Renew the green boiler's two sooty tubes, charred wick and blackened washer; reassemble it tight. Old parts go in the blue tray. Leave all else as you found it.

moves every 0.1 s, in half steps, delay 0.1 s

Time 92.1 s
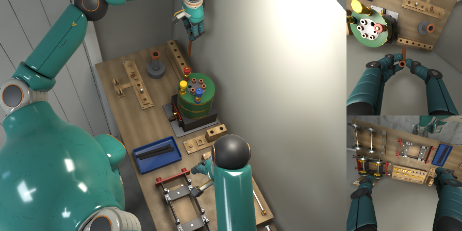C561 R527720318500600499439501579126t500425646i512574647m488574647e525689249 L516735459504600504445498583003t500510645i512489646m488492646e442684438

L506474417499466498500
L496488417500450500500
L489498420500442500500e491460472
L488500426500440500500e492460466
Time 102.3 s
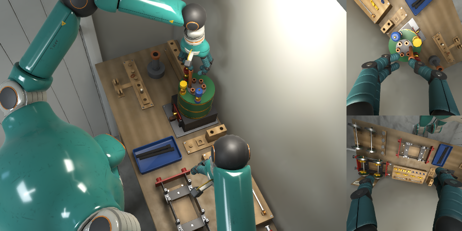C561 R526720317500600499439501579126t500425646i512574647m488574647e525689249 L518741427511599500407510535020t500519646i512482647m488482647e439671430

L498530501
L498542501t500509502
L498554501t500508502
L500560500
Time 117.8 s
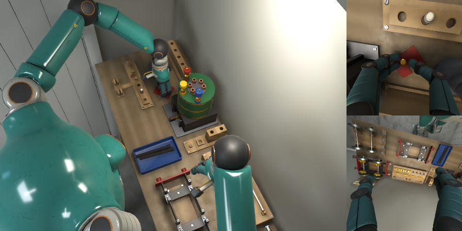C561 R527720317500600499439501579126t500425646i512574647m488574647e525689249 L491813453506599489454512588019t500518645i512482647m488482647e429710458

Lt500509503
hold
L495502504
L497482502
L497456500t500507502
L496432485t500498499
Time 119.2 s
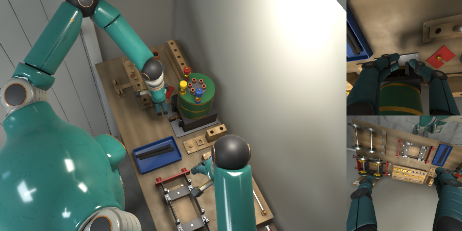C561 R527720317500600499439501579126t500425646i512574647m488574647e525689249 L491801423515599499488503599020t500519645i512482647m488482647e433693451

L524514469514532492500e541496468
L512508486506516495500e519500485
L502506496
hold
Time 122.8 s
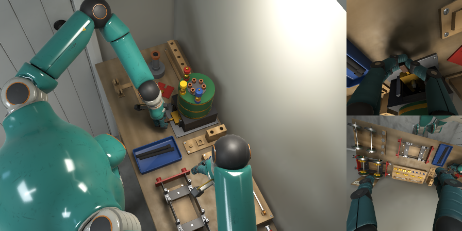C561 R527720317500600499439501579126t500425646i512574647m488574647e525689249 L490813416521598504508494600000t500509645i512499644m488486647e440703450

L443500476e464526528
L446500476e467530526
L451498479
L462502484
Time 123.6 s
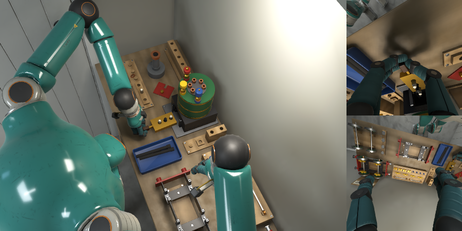C561 R527720317500600499439501579126t500425646i512574647m488574647e525689249 L472813408521598504508494599000t500509645i512499644m488485647e429713458

L500502500t500493497m500509496
Lt500498499i500501500m500503499
Lt500501500i500499500m500499500
Lt500502500i500498500m500498500
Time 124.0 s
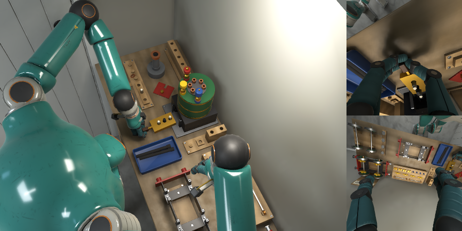C561 R527720317500600499439501579126t500425646i512574647m488574647e525689249 L471815408521598504508494599001t500510645i512499644m488485647e429716459

Lt500503500i500496500m500497500
Lt500504500i500495500m500496500
Lt500507500i500488502m500495500
Lt500506500i500488502m500498499
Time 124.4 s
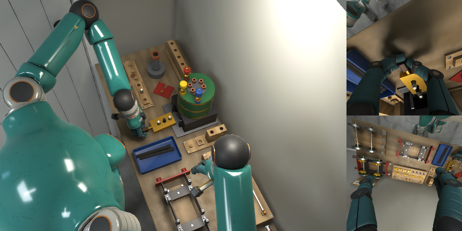C561 R527720317500600499439501579126t500425646i512574647m488574647e525689249 L471815408521598504508494599009t500514645i512494644m488481647e429716459

Lm500502499
Lt500502500i500492502
Li500493502m500502500
Li500492502
hold
Li500492502
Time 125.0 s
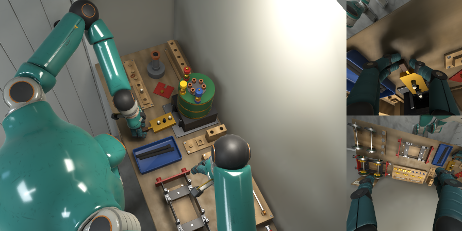C561 R527720317500600499439501579126t500425646i512574647m488574647e525689249 L472814408521598504508494599019t500519645i512485645m488482646e429715459

hold
L500498500i500493503
L500478500i500493503
L503456500i500494502
L510448503499498498500i500501499e486456498
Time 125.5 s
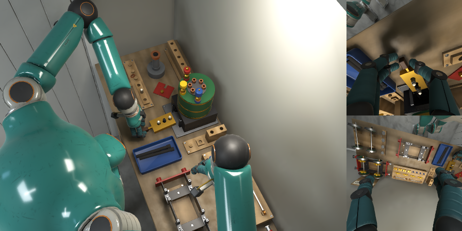C561 R527720318500600499439501579126t500425646i512574647m488574647e525689249 L472811408521598504508494599022t500519645i512478648m488482646e428714459

L519454508497496500500t500498500i500507499m500503500e489460496
L539472515493492501500t500497499i500507498m500502499e498474497
L559490520490490500500t500498500i500505499m500502500
L571500526488488501500t500497500i500503499m500502500
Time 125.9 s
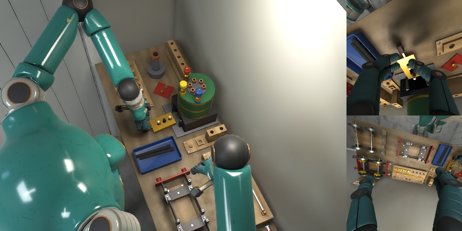C561 R526720317500600499439501579126t500425646i512574647m488574647e525689249 L478803410521598501504498600017t500517645i512483647m488484646e426706458

L575500528488488501500t500494498i500505498m500505499
L561502524490490500500t500501500i500501500m500500501
L542502515494492499500t500502501m500499501
L522500508
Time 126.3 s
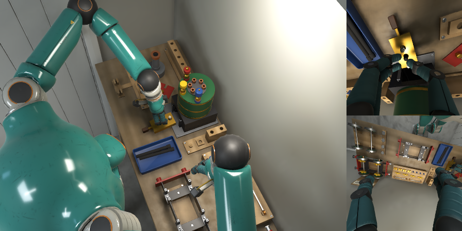C561 R527720317500600499439501579126t500425646i512574647m488574647e525689249 L492803416520598495496506600012t500515644i512486646m488486646e429708457

L507500502500498500500m500499500e505494496
L500500500
hold
hold
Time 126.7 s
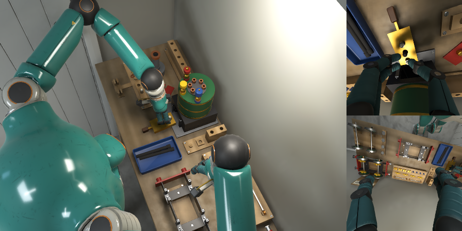C561 R527720317500600499439501579126t500425646i512574647m488574647e525689249 L494803416520598495494506600015t500517646i512485646m488485647e431708456

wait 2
L498506501499498498500
L496512501498494497500
L496518501
L500518500
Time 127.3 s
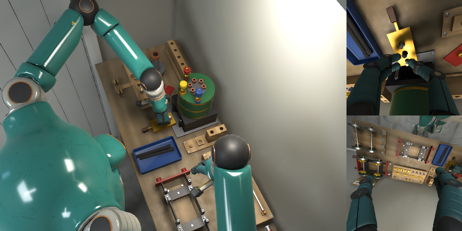C561 R527720317500600499439501579126t500425646i512574647m488574647e525689249 L494804416521598495492507599015t500517646i512485646m488484647e430709457

L503518500
L503516500
L500512500
hold
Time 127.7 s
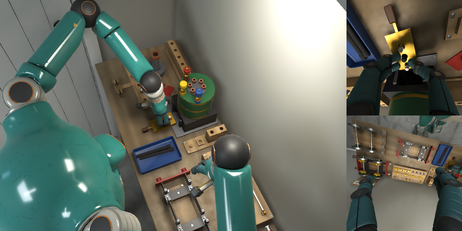C561 R527720317500600499439501579126t500425646i512574647m488574647e525689249 L494808416522598495492507599015t500516646i512485646m488484647e431712457

hold
Lt500496500i500503500m500505500
Lt500495500i500504500
Li500504500m500506500
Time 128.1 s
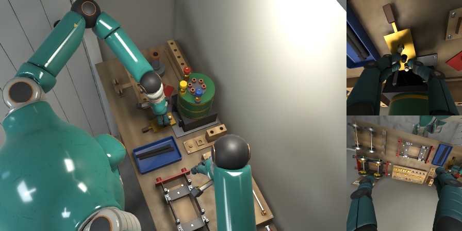C561 R527720317500600499439501579126t500425646i512574647m488574647e525689249 L494808416522597495492507599013t500515645i512485646m488485647e431712457

Lt500496500i500504500m500506499
Lt500501500i500499500m500506500
Li500499500m500505500
Lt500497499i500504499m500501499
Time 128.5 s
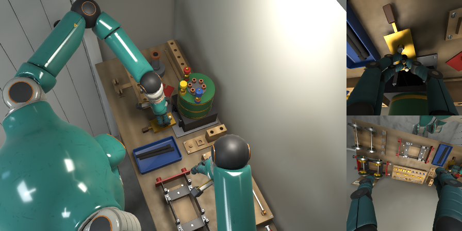C561 R527720317500600499439501579126t500425646i512574647m488574647e525689249 L494808416522597495492507599005t500512645i512487647m488493647e431712457

Lt500495499m500501499
Lm500500499
L500502500i500505499
Li500505498
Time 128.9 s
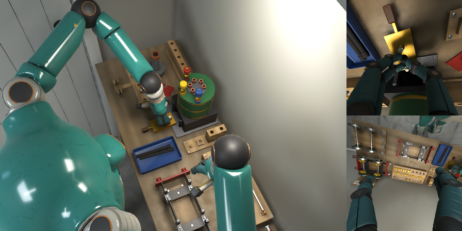C561 R526720317500600499439501579126t500425646i512574647m488574647e525689249 L494808416522597495492507599002t500510645i512488647m488495646e431712457

hold
hold
L497484500
L497468500
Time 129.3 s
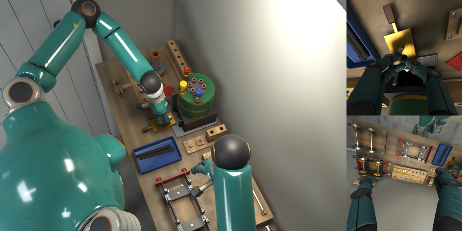C561 R527720317500600499439501579126t500425646i512574647m488574647e525689249 L494808416521598495492507599002t500510645i512488647m488495646e431712457

L497460500
L496462495
L500472487498500501500e501478494
L504482476
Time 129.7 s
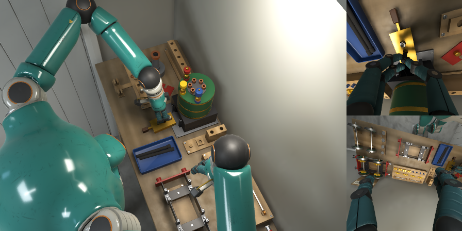C561 R526720317500600499439501579126t500425646i512574647m488574647e525689249 L493800416522597495492507599002t500510645i512488647m488495646e428708457

L510492454498500504500
L516498432499502506500
L520502411499502508500
L523504396499502508500e578506444
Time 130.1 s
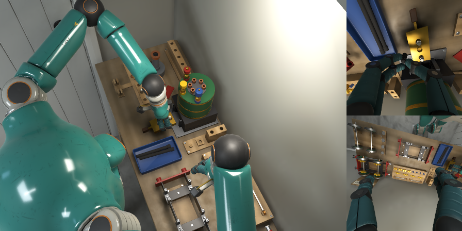C561 R527720318500600499439501579126t500425646i512574647m488574647e525689249 L495798404518598494492508599002t500510645i512488647m488495646e435706453

L521506400498502507500e573506444
L518504415496502505500e558506450
L514504439498502504500
L510500457500502503500
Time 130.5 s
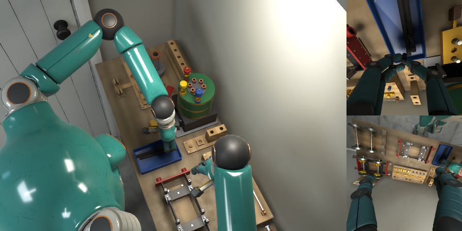C561 R527720317500600499439501579126t500425646i512574647m488574647e525689249 L499800384512599492493509599002t500510645i512488647m488495646e450708442

L503500478
hold
hold
hold
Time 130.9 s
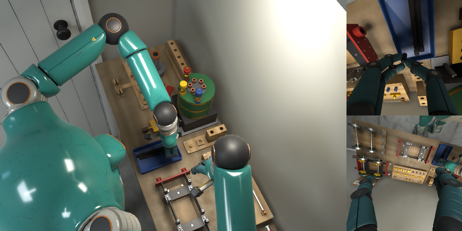C561 R527720317500600499439501579126t500425646i512574647m488574647e525689249 L500800380511599492494509599002t500510645i512488647m488495646e454708438

hold
L498518501
L496534501
L496538501
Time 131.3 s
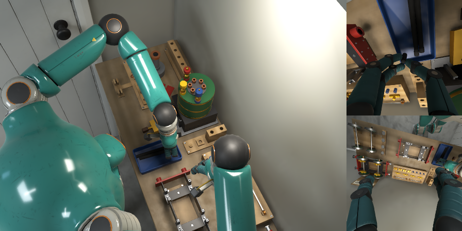C561 R527720317500600499439501579126t500425646i512574647m488574647e525689249 L500802380511599492494509599002t500510645i512488647m488495646e454709438

L498534501
L500532500
L500528500
L500516500
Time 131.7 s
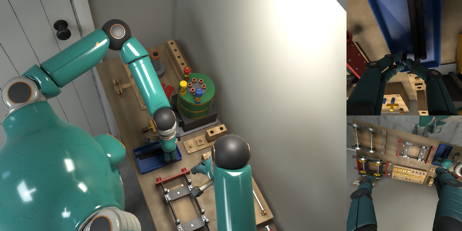C561 R527720317500600499439501579126t500425646i512574647m488574647e525689249 L500809380511599492494509599002t500510645i512488647m488495646e456714438

Lt500497499i500504499
Lt500499500i500501500
Lt500501500i500499500m500499500
L500502500t500502500i500498500m500497500
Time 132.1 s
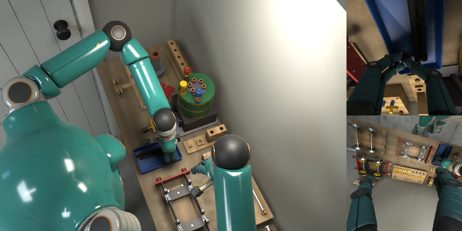C561 R527720317500600499439501579126t500425646i512574647m488574647e525689249 L500811380512599492494509599002t500511645i512487647m488495646e456716437

Lt500504500i500497500m500496500
Lt500505500i500495500m500495500
Li500494500m500493501
Li500494500m500492501
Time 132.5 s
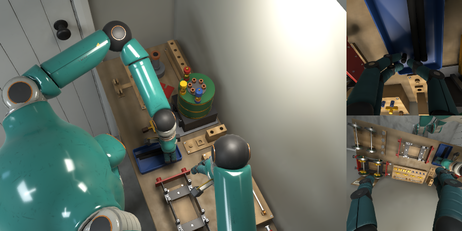C561 R527720318500600499439501579126t500425646i512574647m488574647e525689249 L500811380511599492494509599008t500514645i512486647m488492645e456716437

Li500495500m500493501
Lt500501500m500494501
Li500499500m500495501
Li500501500m500495501
Li500503500
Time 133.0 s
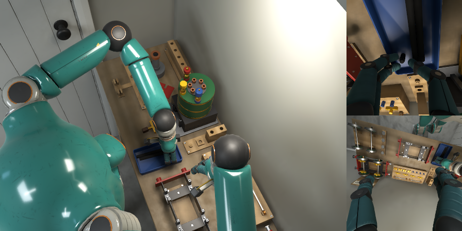C561 R527720318500600499439501579126t500425646i512574647m488574647e525689249 L500811380512599492494509599017t500517645i512480646m488484646e456716437

Li500503500m500496501
hold
L500498500m500498501
L500478500i500501500
L501454502
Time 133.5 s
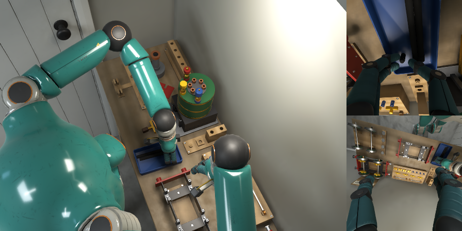C561 R527720317500600499439501579126t500425646i512574647m488574647e525689249 L500810380511599492494509599017t500517645i512483646m488482647e456716437

L498440507m500502500
L494438515e477454513
L485456537e465464527
L475478560e452480542
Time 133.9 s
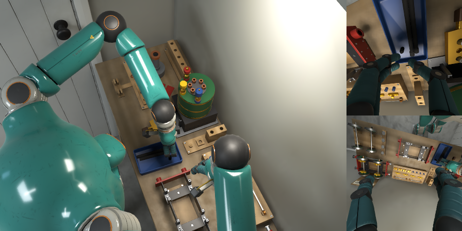C561 R527720317500600499439501579126t500425646i512574647m488574647e525689249 L499797383512599492494509599017t500517645i512484646m488483647e453708440

L464496584m500501500e436492555
L458500603e418494561
L454504611e410498560
L451506614e406500552
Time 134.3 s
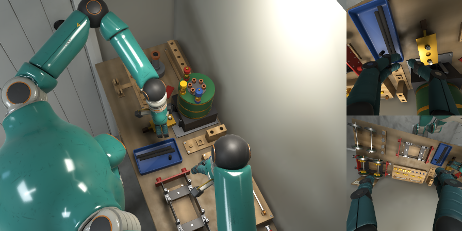C561 R527720318500600499439501579126t500425646i512574647m488574647e525689249 L491796402512599491494509599016t500517645i512484646m488484647e438705451

L452504615e406500545
L453502612e410502534
L452506611500500503500e412504527
L454506611e419502520
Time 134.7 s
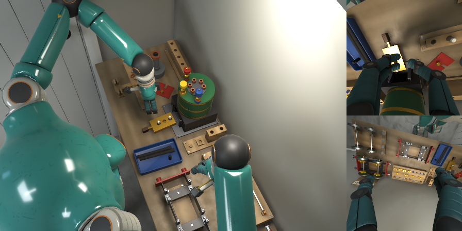C561 R527720318500600499439501579126t500425646i512574647m488574647e525689249 L480797427512599491494510599016t500517645i512484646m488484647e417705461

L459516597
L464524581
L475522560
L482522542
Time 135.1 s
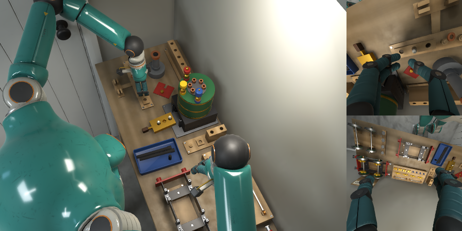C561 R527720318500600499439501579126t500425646i512574647m488574647e525689249 L472801447512599491494510599016t500517645i512484646m488484647e402707465

L492514522
L496504508
hold
hold
